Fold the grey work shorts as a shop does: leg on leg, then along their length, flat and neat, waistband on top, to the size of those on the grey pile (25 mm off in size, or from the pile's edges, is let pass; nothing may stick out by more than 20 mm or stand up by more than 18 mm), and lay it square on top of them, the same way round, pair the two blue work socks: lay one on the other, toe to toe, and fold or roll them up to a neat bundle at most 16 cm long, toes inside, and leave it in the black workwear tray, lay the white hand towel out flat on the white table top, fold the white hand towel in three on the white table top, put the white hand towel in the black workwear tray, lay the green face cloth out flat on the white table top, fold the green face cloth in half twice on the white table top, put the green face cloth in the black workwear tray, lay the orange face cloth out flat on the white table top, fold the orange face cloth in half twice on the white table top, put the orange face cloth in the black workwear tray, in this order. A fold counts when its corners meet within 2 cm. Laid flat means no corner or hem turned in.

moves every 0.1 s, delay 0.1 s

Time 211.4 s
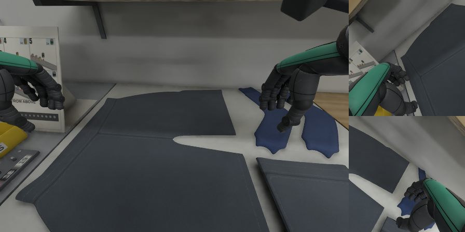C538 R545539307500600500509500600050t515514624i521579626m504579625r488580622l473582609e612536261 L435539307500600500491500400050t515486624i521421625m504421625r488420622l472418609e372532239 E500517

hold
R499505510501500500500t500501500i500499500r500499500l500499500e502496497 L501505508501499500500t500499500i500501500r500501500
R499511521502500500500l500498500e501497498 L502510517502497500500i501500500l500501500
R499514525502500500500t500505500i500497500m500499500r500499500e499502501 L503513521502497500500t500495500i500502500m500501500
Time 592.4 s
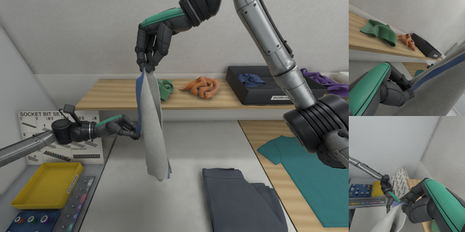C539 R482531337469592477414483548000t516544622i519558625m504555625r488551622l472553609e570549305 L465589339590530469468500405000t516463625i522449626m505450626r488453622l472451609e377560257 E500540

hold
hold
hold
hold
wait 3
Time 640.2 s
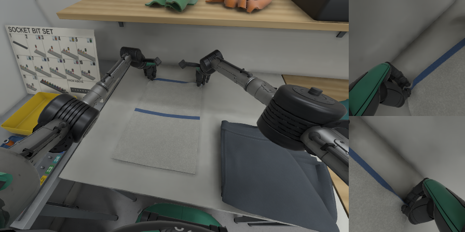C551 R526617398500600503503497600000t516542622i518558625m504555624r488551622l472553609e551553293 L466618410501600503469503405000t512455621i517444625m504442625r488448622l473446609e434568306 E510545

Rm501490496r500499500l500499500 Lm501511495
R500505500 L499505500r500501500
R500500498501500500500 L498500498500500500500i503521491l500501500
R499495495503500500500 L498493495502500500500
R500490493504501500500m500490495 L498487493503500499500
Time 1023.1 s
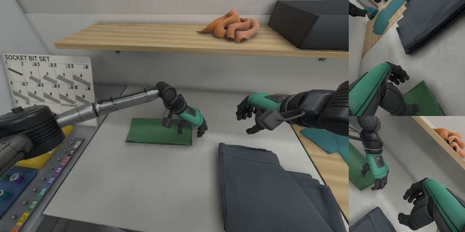C545 R549577323497598517479483596033t515523625i521570625m504571625r487571622l473572610e620555239 L512614343494599510401493508058t515491625i521418625m504418626r488416622l473418611e418559303 E508538

L500508500i500502500m500501500l499499498
L500507500t500490499i500506499m500503499
L500504500t500499500i500501500m500501500l500497498
Li500499500l500499499
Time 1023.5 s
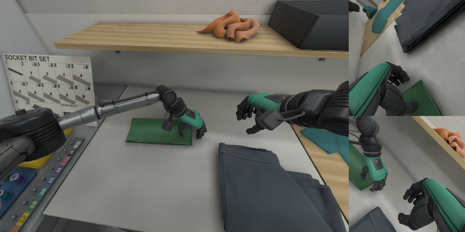C545 R549577323497598517479483596033t515523625i521570625m504571625r487571622l473572610e620555239 L512618343494599510401493508048t515484624i521422625m504420625r488419622l472417610e419561302 E508538

hold
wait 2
L499501500
L499503500
L500504500
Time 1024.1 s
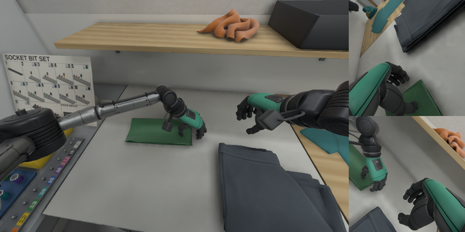C545 R549577323497598517479483596033t515523625i521570625m504571625r487571622l473572610e620555239 L512618343494599510401493508052t515487625i521420625m504420626r488419622l473417609e419561302 E508538

L500504500
L500504500
L499504500
Lt500499500
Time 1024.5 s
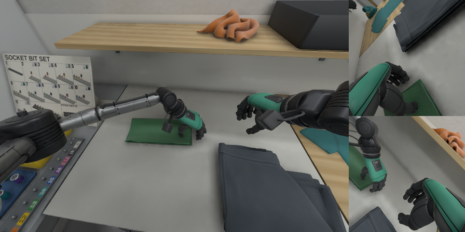C545 R549577324497598517479482596033t515523625i521570625m504571625r487571622l473572610e620555240 L512619344494599510401493508052t515487625i521421625m504420626r488419622l473417609e419562302 E508538

hold
L499504500i500499501
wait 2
Lt500498500i500501500m500501500r500504500l500505500
L497504501t500493499i500503499m500502499r500507500l500507500
L496504501t501484498i500508499m500505499
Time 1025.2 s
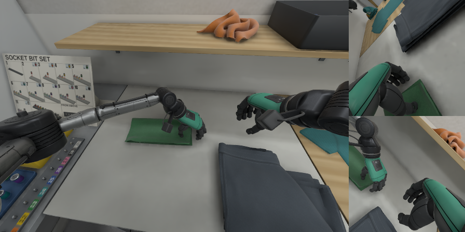C545 R549577324497598517479483596033t515523625i521570625m504571625r487571622l473572610e620555240 L512619344495599510401494508052t515487625i521421626m504420626r488420622l473418609e419562302 E508538

L496504500t502472494i500516498m500508498r500504500l500504500
L496503500t502474494i500516498m500508499r500504500l500503500
L496503500t502477493i500515497m500509499r500506500l500506500
L497502500t501489497m500508499r500508500l500508500
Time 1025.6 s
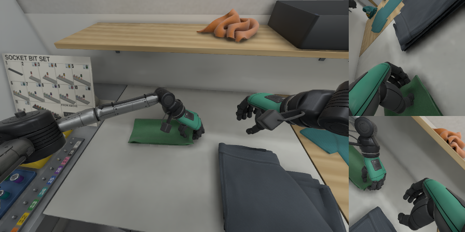C545 R549577323497598517479483596033t515523625i521570625m504571625r487571622l473572610e620555240 L510619344494599510401493508019t516465621i521433624m505428624r488426622l473425609e418562302 E508538

L498502500t500498501i500505500m500506500r500508500l500508500
L498502500t500501501r500506500l500506500
L497503500t500503502i500503500m500502501r500505500l500505500
L496504500t500501501i500504499m500503500r500504500l500504500
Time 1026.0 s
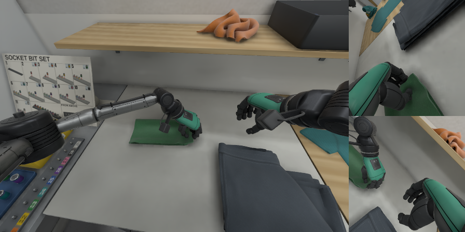C545 R549577323497598517479482596033t515523625i521570625m504571625r487571622l473572610e620555240 L510620344494599510401493508006t516458620i521438624m505435624r488436622l472434609e417562301 E508538

L495504500t500502501l500503500
L495504500t500495499i500506499m500504500r500503500l500502500
L495504500t501493498i500507498m500504499l500502500
L495504500t502484493i499512496m500506498
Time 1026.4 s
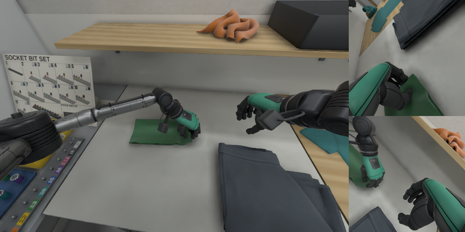C545 R549577323497598517479483596033t515523625i521570625m504571625r487571622l473572610e620555240 L509620344494599510401493508005t516459620i521440624m505438624r488439622l472438609e417562301 E508538

L495504500t502481491i499514495m500507497r500502499l500502500
L496504500t503478489i499517494m500509497
L496504500t503477489r500503500
L495504500t503477488i500518493m500509497l500502500
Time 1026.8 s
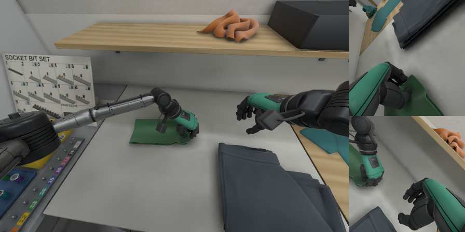C545 R549577323497598517479483596033t515523625i521570625m504571625r487571622l473572610e620555240 L507620344494599510401493508001t516456620i520441624m504440624r488441622l472440609e416562301 E508538

L495504500t503476487i500519492m500510496r500503500l500503500
L496504500t503476487i500520492m501511496r500503500
hold
L497505499t503475486i498520492r500502500l500501500
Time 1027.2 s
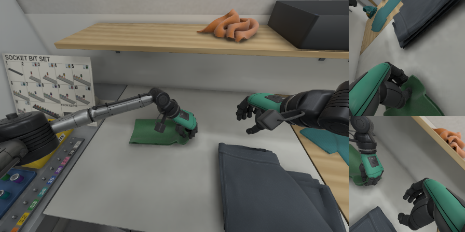C545 R549577323497598517479483596033t515523625i521570625m504571625r487571622l473572610e620555240 L506620345494599510401493508000t517455620i522441624m504441624r488444622l472443609e415562300 E508538

Li496520492m500510496r500502500l500502500
Lt502474486
L498504500m500510496
Lt503473485i498521491m501510496r500502500l501501500
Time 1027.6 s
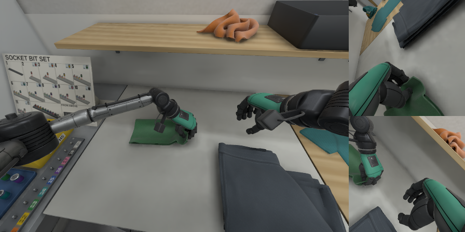C545 R549577324497598517479482596033t515523625i521570625m504571625r487571622l473572610e620555240 L506619344494599510401493508000t517456621i521442625m504443624r488447622l472445609e415562301 E508538

Lt503473485m501511496l501501500
Li497522491l500502500
Lt501472484
Lt501471484r499501500
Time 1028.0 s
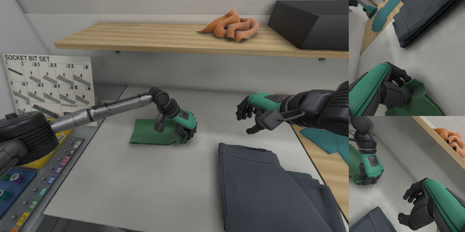C545 R549577323497598517479483596033t515523625i521570625m504571625r487571622l473572610e620555240 L506619345494599510401493508000t519456621i527444625m504445625r488448622l472447609e415562300 E508538

Lm501509496r500502500l500501500
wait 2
Li491519492
L500500500500500500500
L498499500
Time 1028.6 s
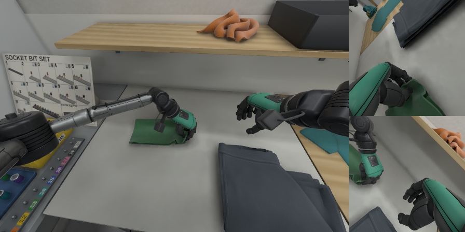C545 R549577323497598517479483596033t515523625i521570625m504571625r487571622l473572610e620555240 L506619345494599510401493508000t518454621i528445625m505446624r488450622l472448609e415562300 E508538

L497499499499500500500t503472484i492520491m500509496l500501500
L497496499r500501500
L498493499499500499500
L498492500t503472484i494521490m500510496l501501500
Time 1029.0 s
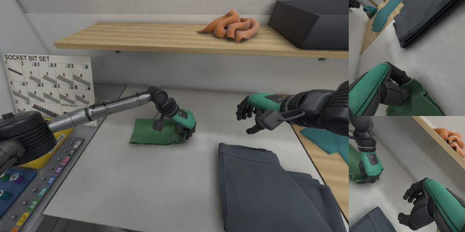C545 R549577323497598517479483596033t515523625i521570625m504571625r487571622l473572610e620555239 L505618344494599509401494508000t517454621i525445626m505447624r488451622l472449609e414561300 E508538

L498492500500500499500
L498491500500500499500t504471483m500510495
L498491500499500499500i497523489r500501499l500501500
L498491500499500499500
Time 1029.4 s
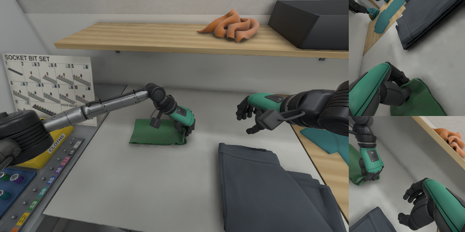C545 R549577323497598517479483596033t515523625i521570625m504571625r487571622l473572610e620555239 L504614344496600509400495508000t514453621i521444626m504447625r488451622l473449609e412560300 E508538

L498493500
L499495500500500499500i496523489
hold
hold
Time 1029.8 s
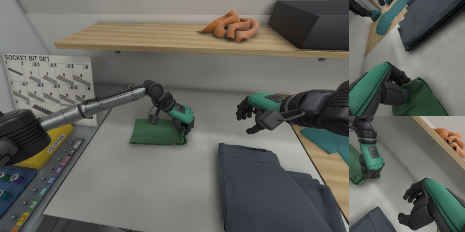C545 R549577323497598517479483596033t515523625i521570625m504571625r487571622l473572610e620555239 L504612344497600508400497508000t515453621i523444626m503447625r488452621l473450609e411559299 E508538

hold
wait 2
L501503500500500501500
L502506501499500502500
L503507501499500502500
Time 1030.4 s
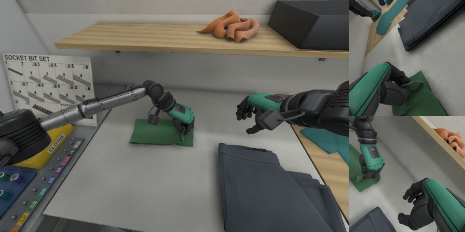C545 R549577323497598517479483596033t515523625i521570625m504571625r487571622l473572610e620555239 L504612344497600508400496508000t515453621i523444626m503447625r488452621l473450609e412560300 E508538

L502506500
L502507500500500502500
L502507500499500502500
L502506500499500502500
